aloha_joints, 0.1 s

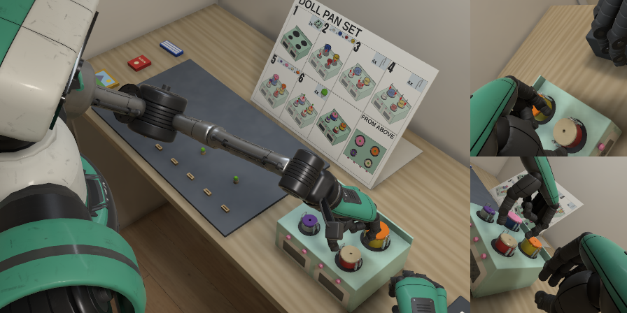R joints 23 22 -1 83 84 -74 -70, 538 -172 136, 21 46 -86, 36 79 50, 12, tips 15 33 124, 21 60 125, 4 61 125, -12 61 122, -28 63 109. L joints 51 14 -62 93 17 -82 57, 523 -36 135, 1 -1 -100, -100 9 -1, 29, tips 15 -17 125, 15 -77 126, 6 -44 74, -10 -40 66, -22 -39 59. Torso joints 291. Base. Camera 99 -584 1029, 24 66 -71, 94 -34 0
[0.893, 0.252, -1.084, 1.630, 0.292, -1.435, 0.994, 0.30, 0.015, -0.017, 0.125, 0.015, -0.077, 0.126, 0.006, -0.044, 0.074, -0.010, -0.040, 0.066, -0.022, -0.039, 0.059, 0.404, 0.384, -0.025, 1.443, 1.461, -1.292, -1.220, 0.13, 0.015, 0.033, 0.124, 0.021, 0.060, 0.125, 0.004, 0.061, 0.125, -0.012, 0.061, 0.122, -0.028, 0.063, 0.109, 0.291, 0.000, 0.000, 0.000]

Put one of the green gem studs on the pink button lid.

[0.882, 0.347, -1.064, 1.744, 0.333, -1.466, 0.989, 0.16, 0.015, -0.027, 0.125, 0.015, -0.066, 0.126, 0.007, -0.044, 0.074, -0.010, -0.040, 0.066, -0.021, -0.040, 0.059, 0.403, 0.384, -0.026, 1.444, 1.460, -1.291, -1.220, 0.13, 0.015, 0.033, 0.124, 0.021, 0.060, 0.125, 0.004, 0.061, 0.125, -0.013, 0.061, 0.122, -0.028, 0.063, 0.109, 0.292, 0.000, 0.000, 0.000]
